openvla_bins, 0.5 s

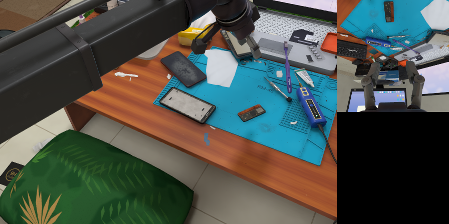R 177 -142 740, 46 42 78, -44 -66 61, 44. Camera 717, -8 -65 -76

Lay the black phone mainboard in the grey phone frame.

133 129 128 129 129 128 160
